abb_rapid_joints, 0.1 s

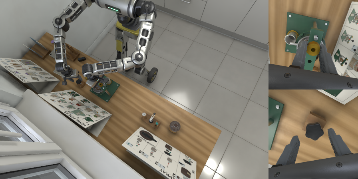R joints 85 16 -109 51 -80 72 -3, 577 -145 96, -1 1 -100, 60 -80 -1, 60. L joints 76 19 -67 70 -109 102 132, 540 111 205, 0 0 -100, 100 -7 0, 25. Torso joints 410. Base. Camera 699 616 1128, -24 -29 -93, -51 85 -13
T_ROB_R: MoveAbsJ [85.2,15.7,-108.8,50.5,-80.0,71.6,-2.8], vmax, fine, tool0;
T_ROB_R: g_MoveTo 59.7;
T_ROB_L: MoveAbsJ [75.8,19.0,-67.1,70.0,-109.0,102.0,132.4], vmax, fine, tool0;
T_ROB_L: g_MoveTo 25.2;
Set_torso [410.1];
Set_base [0.0,0.0,0.0];

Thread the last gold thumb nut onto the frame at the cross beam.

T_ROB_R: MoveAbsJ [85.3,15.8,-108.8,50.8,-80.1,71.5,-2.5], vmax, fine, tool0;
T_ROB_L: MoveAbsJ [76.1,18.8,-67.2,69.2,-109.4,101.7,132.2], vmax, fine, tool0;
T_ROB_L: g_MoveTo 16.3;
